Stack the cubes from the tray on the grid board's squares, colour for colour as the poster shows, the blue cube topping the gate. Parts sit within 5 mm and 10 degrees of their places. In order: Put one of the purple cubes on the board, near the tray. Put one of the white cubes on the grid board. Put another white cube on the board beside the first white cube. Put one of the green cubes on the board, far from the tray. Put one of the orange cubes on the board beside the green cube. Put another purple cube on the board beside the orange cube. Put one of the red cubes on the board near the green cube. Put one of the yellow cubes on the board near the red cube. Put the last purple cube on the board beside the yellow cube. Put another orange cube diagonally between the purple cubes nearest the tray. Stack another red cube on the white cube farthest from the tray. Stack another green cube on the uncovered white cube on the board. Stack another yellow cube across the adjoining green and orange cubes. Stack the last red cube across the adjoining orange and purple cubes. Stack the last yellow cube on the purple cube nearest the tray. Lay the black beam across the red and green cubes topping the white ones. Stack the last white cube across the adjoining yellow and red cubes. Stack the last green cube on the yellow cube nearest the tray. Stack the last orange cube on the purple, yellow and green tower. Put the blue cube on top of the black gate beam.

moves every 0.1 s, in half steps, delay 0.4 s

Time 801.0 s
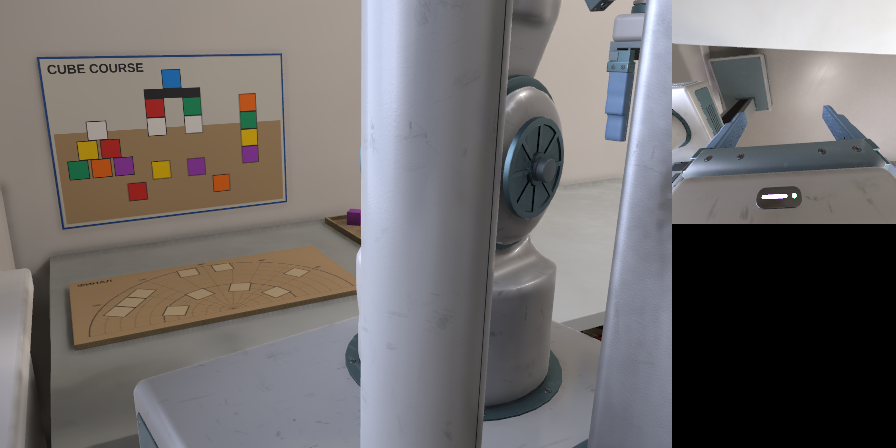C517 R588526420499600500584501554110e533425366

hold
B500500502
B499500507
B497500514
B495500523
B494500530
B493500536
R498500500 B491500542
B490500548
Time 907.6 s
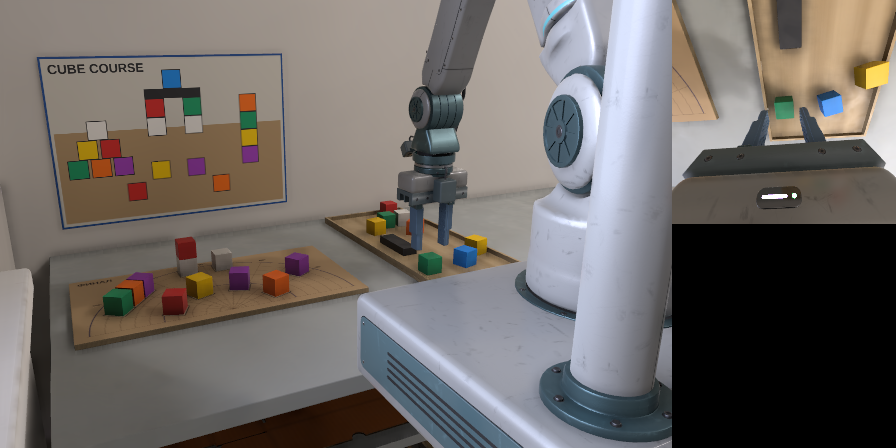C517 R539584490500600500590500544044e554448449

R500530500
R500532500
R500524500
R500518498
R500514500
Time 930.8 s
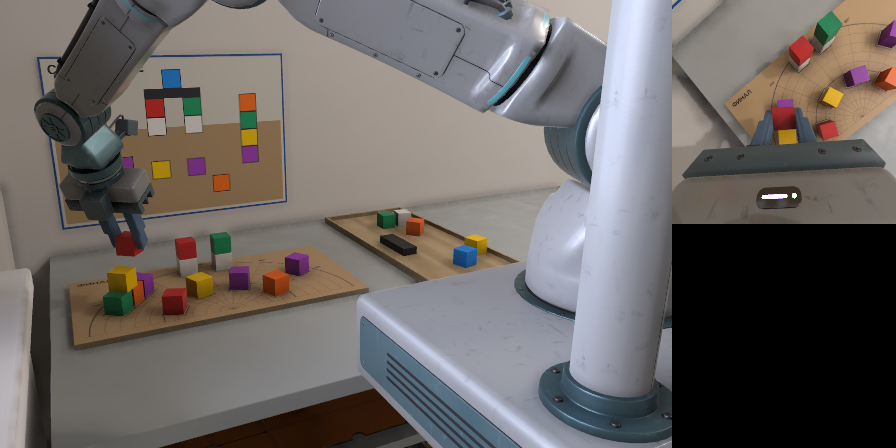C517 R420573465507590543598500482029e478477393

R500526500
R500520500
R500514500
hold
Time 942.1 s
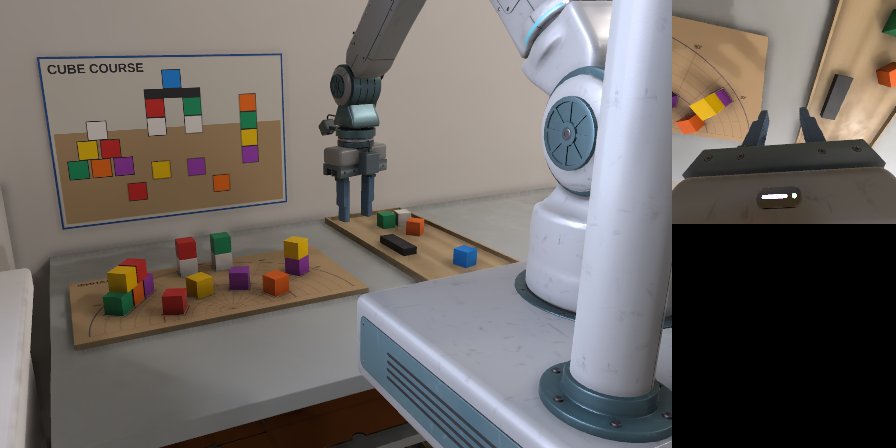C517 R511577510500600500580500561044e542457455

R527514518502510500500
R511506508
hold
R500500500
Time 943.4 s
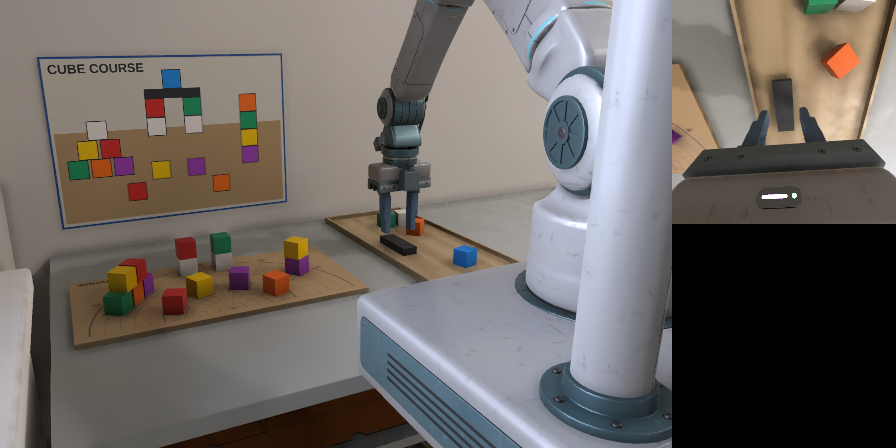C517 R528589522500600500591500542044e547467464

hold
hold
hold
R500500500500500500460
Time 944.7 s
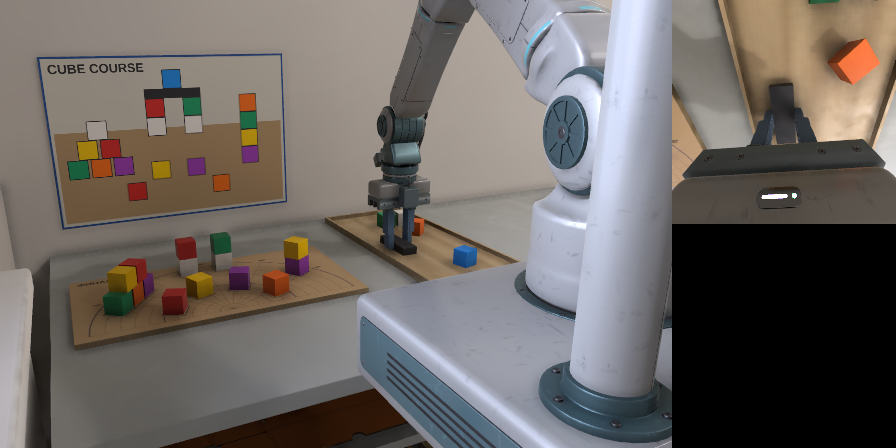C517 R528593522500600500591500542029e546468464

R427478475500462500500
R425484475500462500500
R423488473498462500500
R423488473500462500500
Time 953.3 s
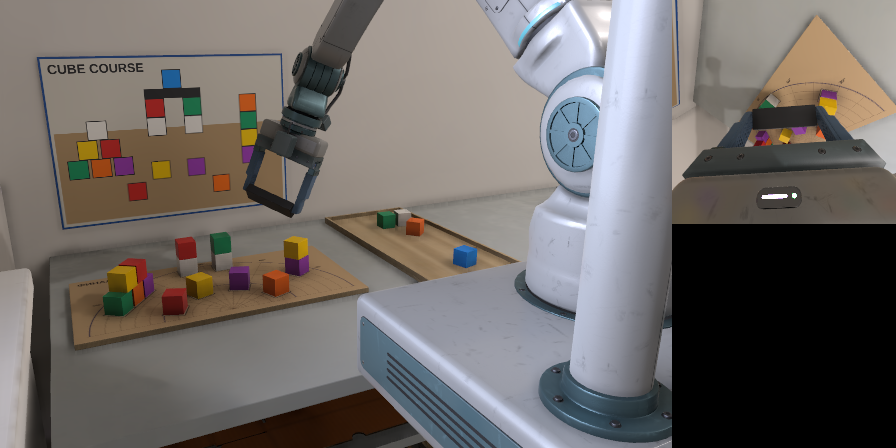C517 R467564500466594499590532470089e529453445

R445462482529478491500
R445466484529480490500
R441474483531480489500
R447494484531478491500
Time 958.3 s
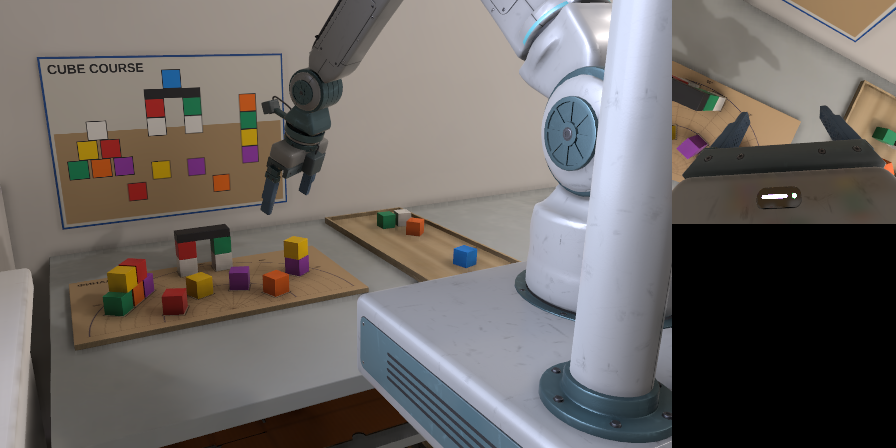C517 R479572522474592529551488585102e541460457

R584518558493468483500
R582518560493468483500
R582518560491468483500e535568533
R584518560491468483500e527568528
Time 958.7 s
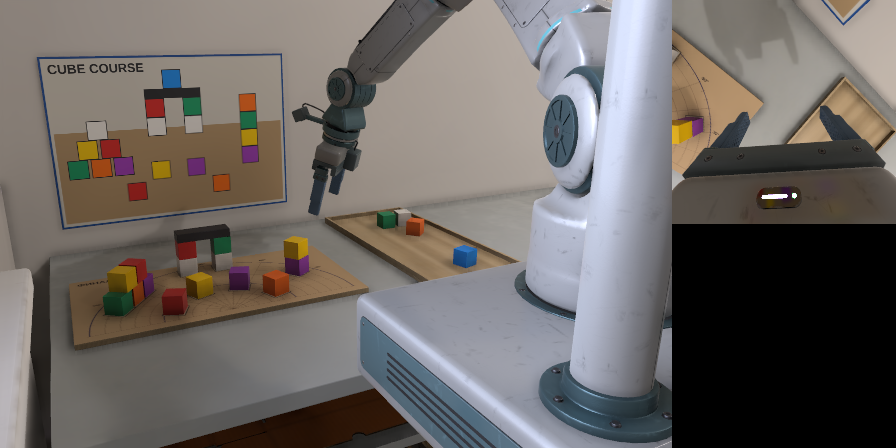C517 R497576534479596518527489596102e556471467

R584518560494468485500
R580516557494468485500
R575516555494470485500
R564516547496474486500
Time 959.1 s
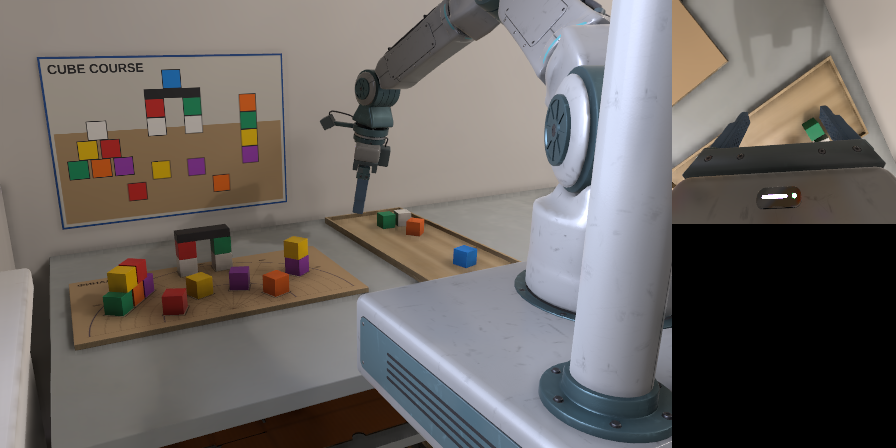C517 R515580547488599507502493600102e564484474

R548516535496480488500
R530510522499488492500
hold
R502500502
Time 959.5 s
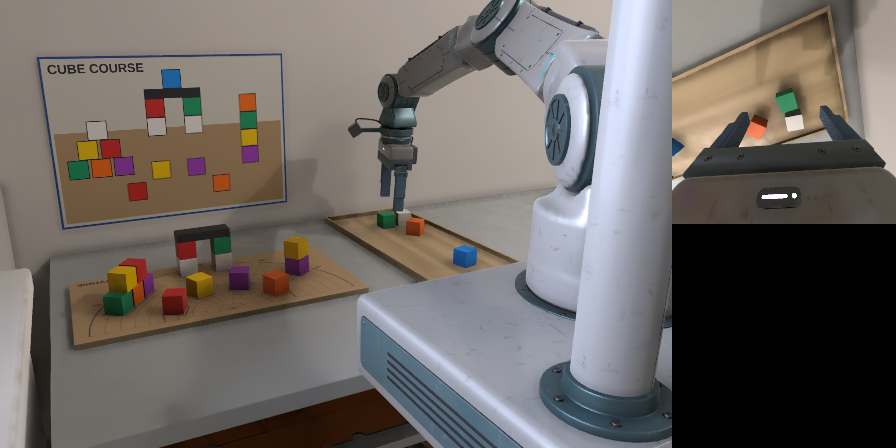C517 R531583559497600501480499598102e562499479

R500500500500500500500
hold
hold
R498498500500500500460
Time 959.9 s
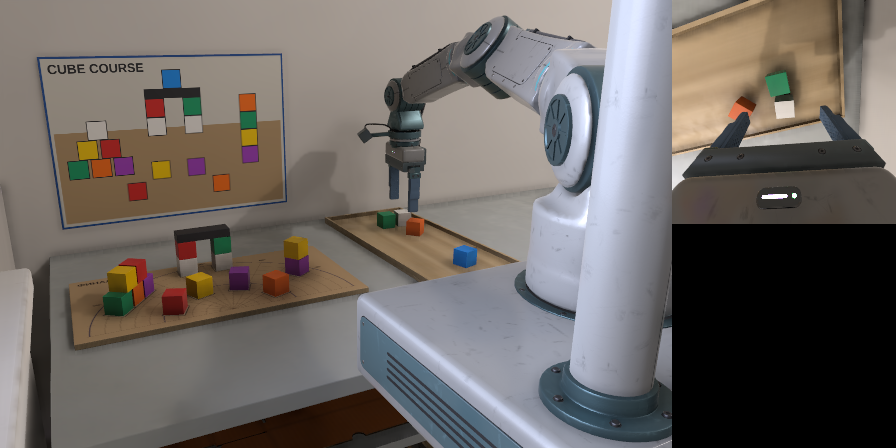C517 R535585561500600500474500597102e560505480

R500498500500500500460
R500500500500500500460
R500500500500500500481
hold
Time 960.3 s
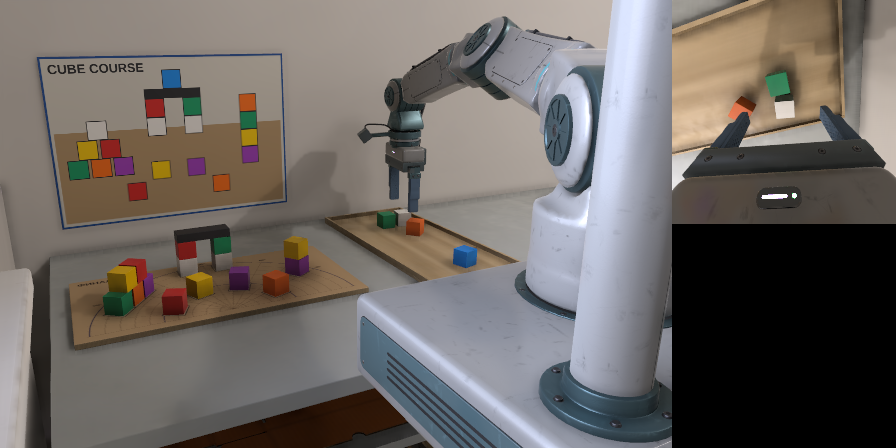C517 R535585561500600500474500597090e560505480

R500500500
R500508500
R500524502
R498534502
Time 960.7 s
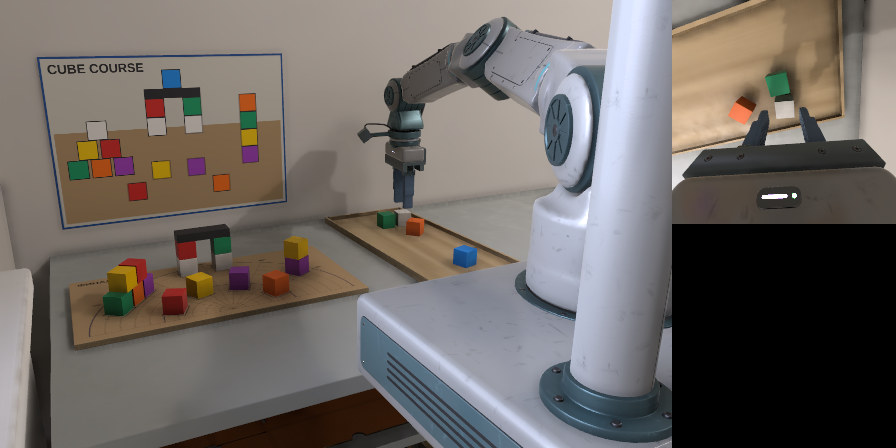C517 R534585561500600499474501597043e560505480

R500534500
R500528498
R500520500
R500512500
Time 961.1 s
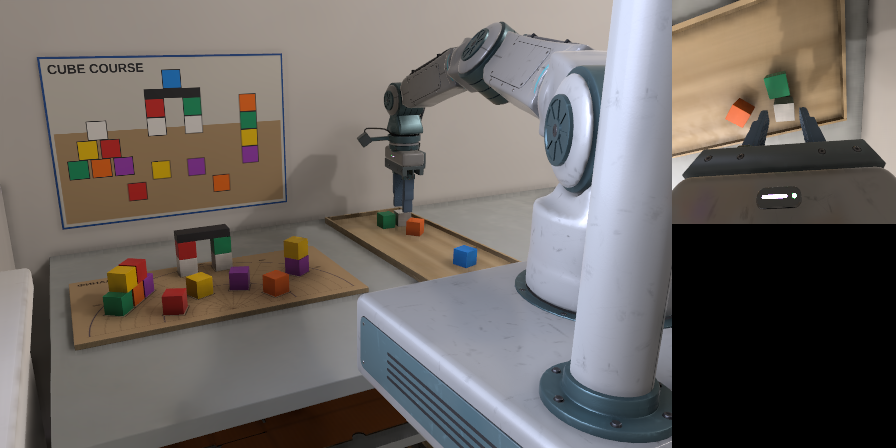C517 R534589562500600499474501597043e559508480

R500504500
hold
R500500500
hold
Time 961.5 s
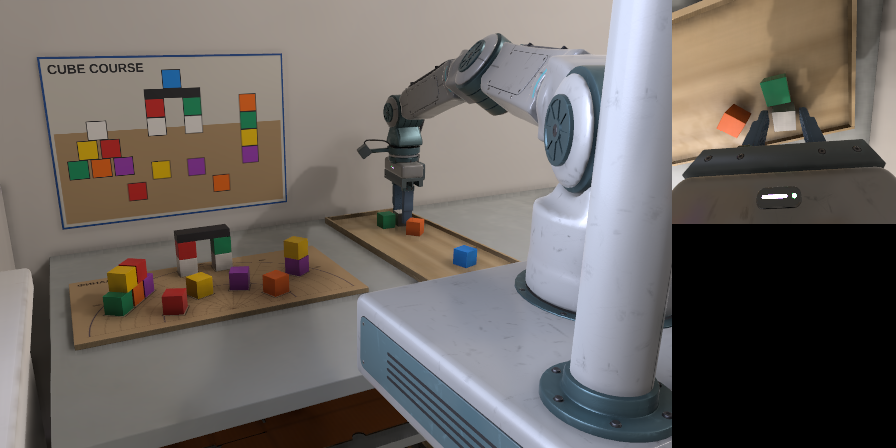C517 R534594561500600499474501597043e559511480

R500500500500500500460
R500500500500502500460
R500500500500500500471
hold
R500488500
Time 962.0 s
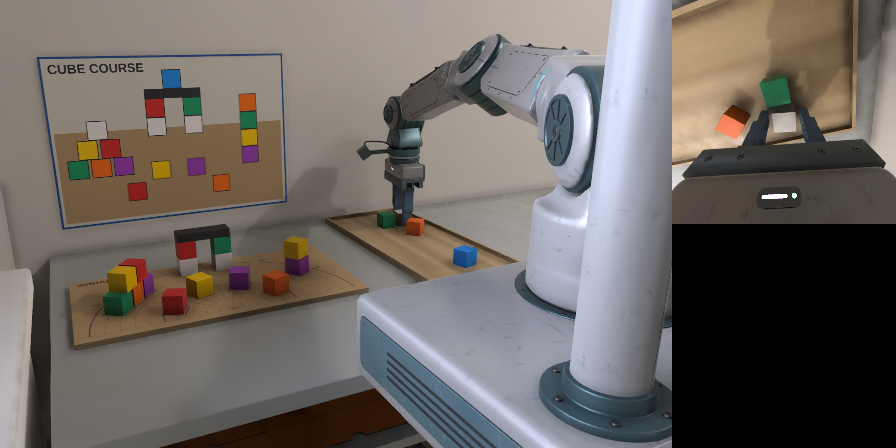C517 R534594561500600500474500597038e559511480

R500466500
R500438500
R500418498500502500500
R481418483500504500500
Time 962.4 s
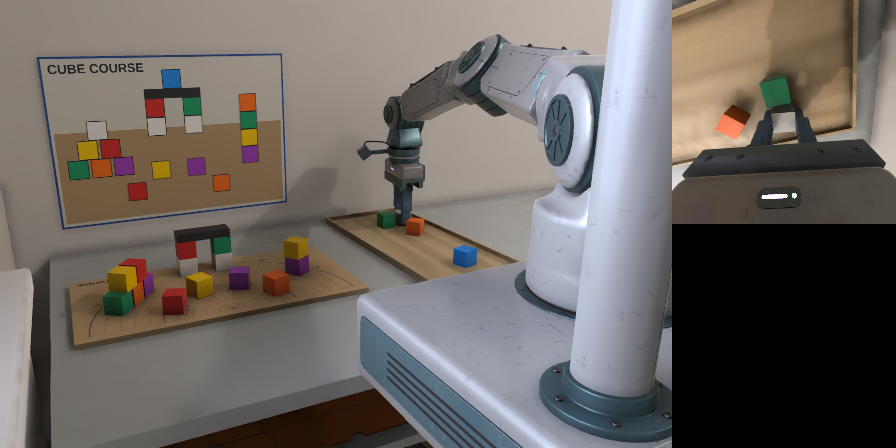C517 R534594561500600499474501597029e559511480

R453436457500506500500
R432462438500508500500e507422479
R422482429500508500500
R420492427498508500500
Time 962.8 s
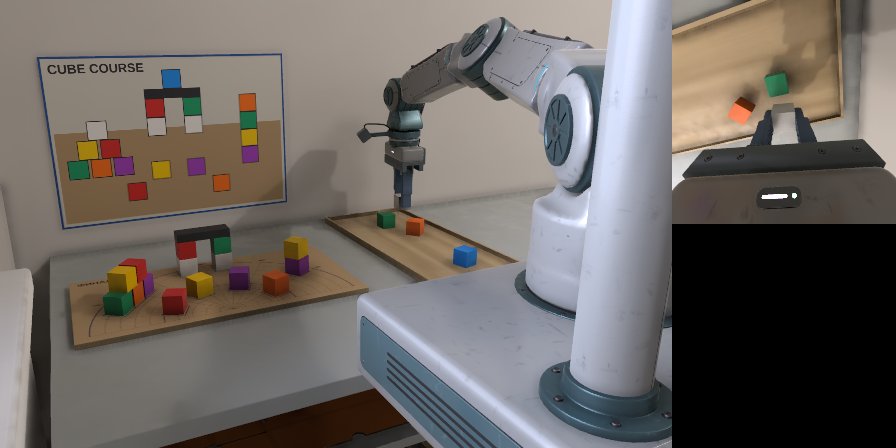C517 R534580561500600500475500597029e560499479

R416494426498508500500
R418496426500508502500
R418496426500508502500
R420496427498510500500
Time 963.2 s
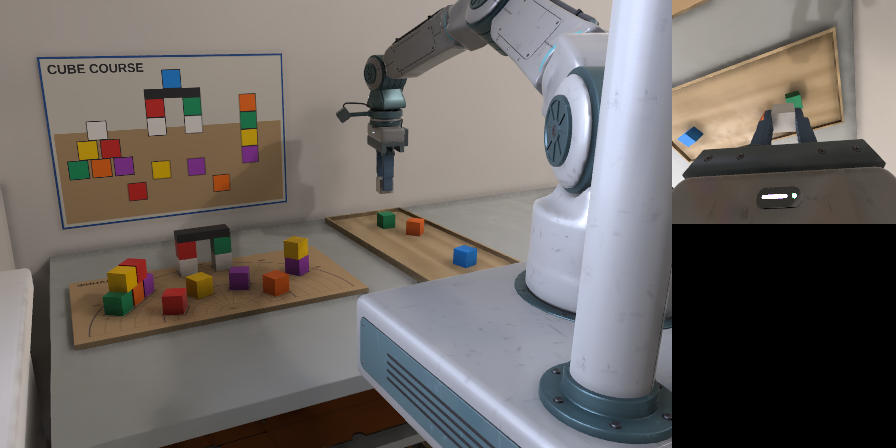C517 R519572548500600500481500598029e559484474

R418496428498510500500
R418496426500508500500e461476482
R418494426500508500500
R418496426500508500500
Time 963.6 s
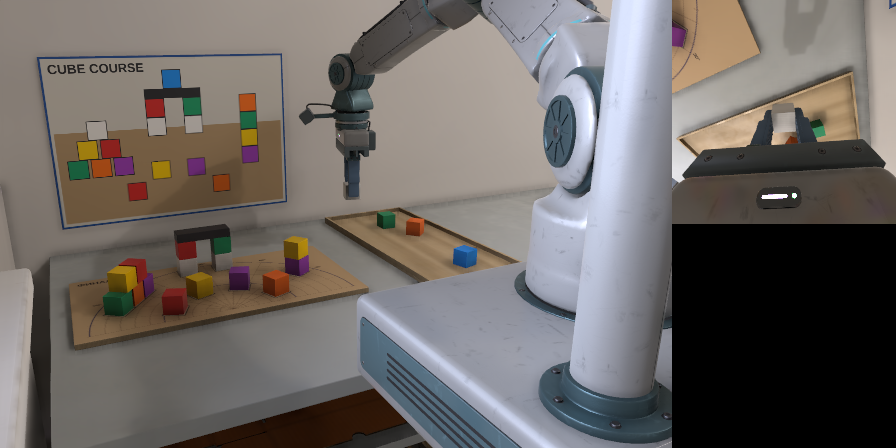C517 R501571532500600500487500599029e551475469

R418496428500508500500
R418494428500508502500
R418496426498508502500
R418496428498508500500
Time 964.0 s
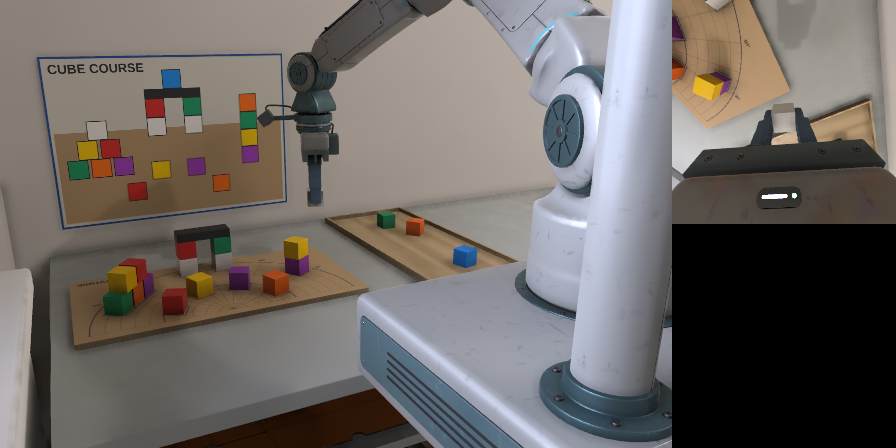C517 R484571517500600500494500600029e542471465

R418496428500508500500
R420496427500508500500
R420494425500510502500e449504473
R418496426500510502500e447508474
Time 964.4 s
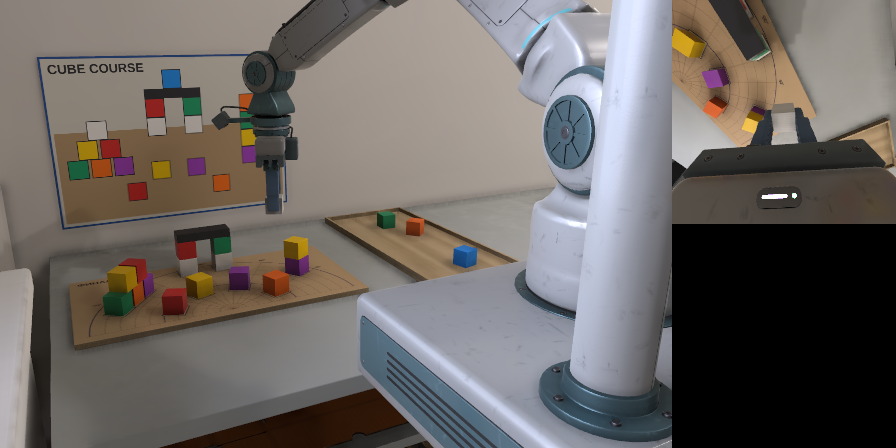C517 R466570501500600500500500600029e530468460

R418496426500508500500e443510468
R418496428500508500500e440514467
R418496428500508500500
R422500429500508500500
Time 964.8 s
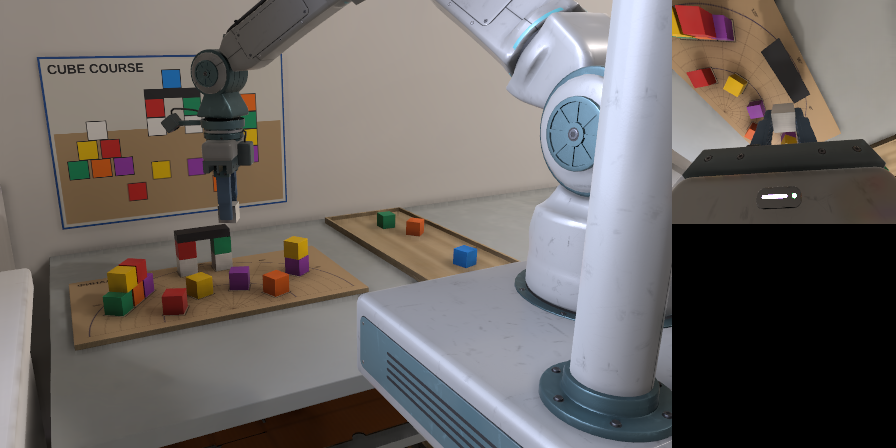C517 R448569485500600500507500600029e519469453

R425506433500508502500
R439516445500506502500
R462526463500504500500
R481522483500504500500
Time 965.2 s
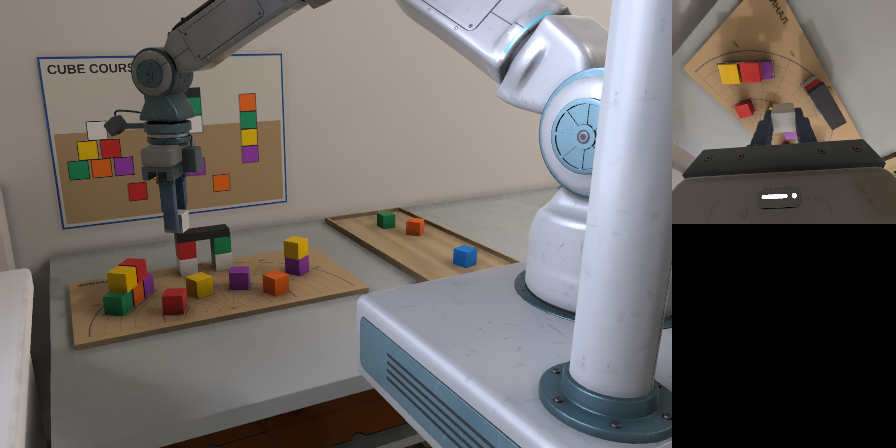C517 R431568470500600500513500599029e506473446

R493512493
hold
hold
R500512500
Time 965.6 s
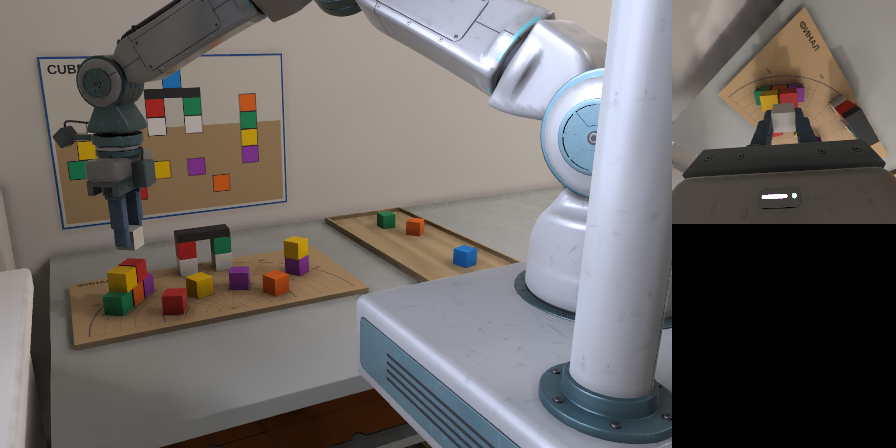C517 R420572459501600500517500599029e498478441

R500526500
R498526500
R500516500
hold
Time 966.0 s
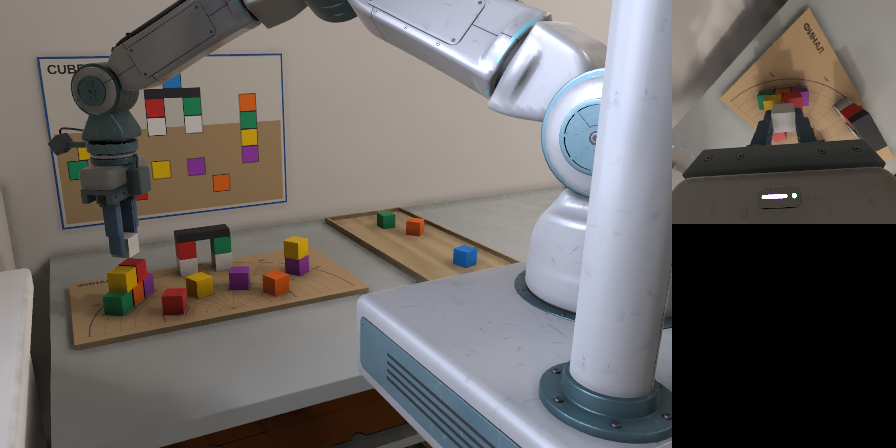C517 R419573459500600500518500598029e497478441

hold
R500502502
hold
hold
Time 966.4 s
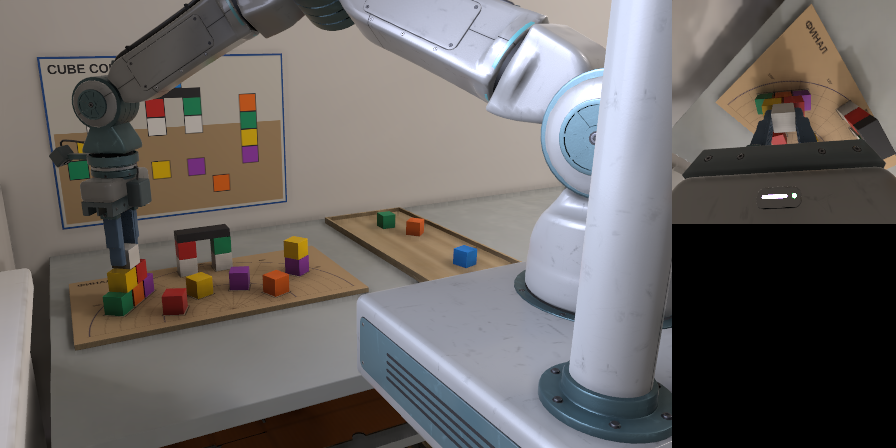C517 R419578459500600500518500598029e496480441

R500502500500500500515
hold
hold
hold
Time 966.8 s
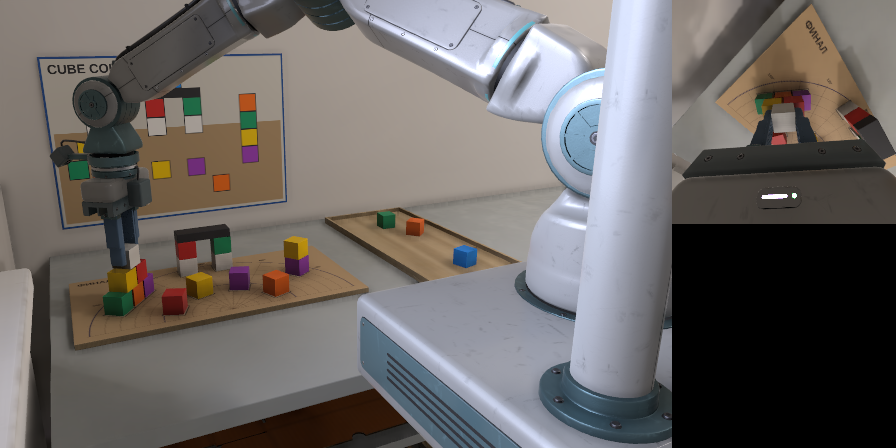C517 R419578459500600500518500598029e496480442

hold
hold
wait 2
R500496500
R500478500
